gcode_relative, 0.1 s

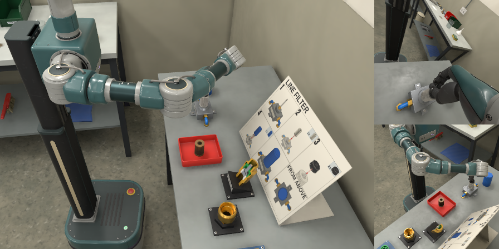R 497 89 116, -1 0 -100, -79 61 1, 0, tips 30 48 117, 23 56 124, 5 60 124, -10 43 56, -22 41 51. Base. Camera 425 -958 968, 1 71 -70, 100 0 1

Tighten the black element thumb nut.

G91 G1 X0.5 Y0.0 Z-0.4 A-0.1 B-0.2 C-3.1 S0.0
M100 (thumb) -3.2 -0.1 0.4
M100 (index) 0.7 0.5 1.2
M100 (middle) 0.1 0.8 1.1
